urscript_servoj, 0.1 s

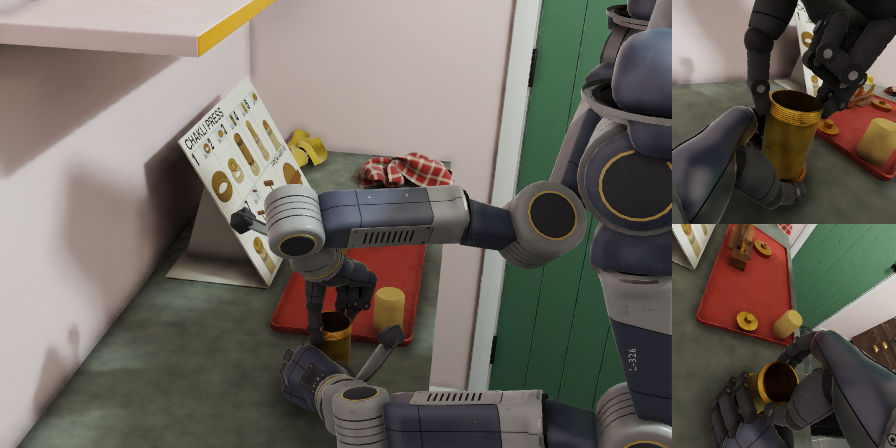R joints -64 60 52 44 -72 -115 127, 430 55 909, 0 0 -100, -22 -98 0, 51, tips 16 14 124, 24 80 125, 7 79 125, -10 43 56, -22 42 51. L joints -4 -7 10 84 75 -55 -39, 429 51 826, 1 -79 -61, -96 17 -24, 57, tips 16 -10 124, 21 -82 126, 4 -83 125, -12 -82 122, -28 -80 109. Torso joints 639. Base. Camera 121 926 1511, 30 -85 -44, -94 -35 3
servoj([-1.1249, 1.0439, 0.9036, 0.7725, -1.2490, -2.0106, 2.2211]) # right
rq_move(120) # right
set_thumb([0.016, 0.014, 0.124]) # right
set_index([0.024, 0.080, 0.125]) # right
set_middle([0.007, 0.079, 0.125]) # right
set_ring([-0.010, 0.043, 0.056]) # right
set_little([-0.022, 0.042, 0.051]) # right
servoj([-0.0624, -0.1165, 0.1673, 1.4607, 1.3126, -0.9676, -0.6724]) # left
rq_move(103) # left
set_thumb([0.016, -0.010, 0.124]) # left
set_index([0.021, -0.082, 0.126]) # left
set_middle([0.004, -0.083, 0.125]) # left
set_ring([-0.012, -0.082, 0.122]) # left
set_little([-0.028, -0.080, 0.109]) # left
set_torso([0.639])
set_base([0.000, 0.000, 0.0000])

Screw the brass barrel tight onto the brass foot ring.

servoj([-1.1227, 1.0417, 0.9010, 0.7725, -1.2432, -2.0087, 2.2206]) # right
rq_move(110) # right
set_thumb([0.016, 0.011, 0.124]) # right
set_index([0.024, 0.083, 0.125]) # right
set_middle([0.007, 0.082, 0.125]) # right
set_ring([-0.010, 0.042, 0.056]) # right
set_little([-0.021, 0.041, 0.051]) # right
servoj([-0.0620, -0.1157, 0.1673, 1.4567, 1.3130, -0.9639, -0.6701]) # left
rq_move(143) # left
set_thumb([0.015, -0.022, 0.123]) # left
set_index([0.021, -0.078, 0.125]) # left
set_middle([0.003, -0.081, 0.125]) # left
set_ring([-0.011, -0.081, 0.122]) # left
set_base([0.000, 0.000, 0.0001])
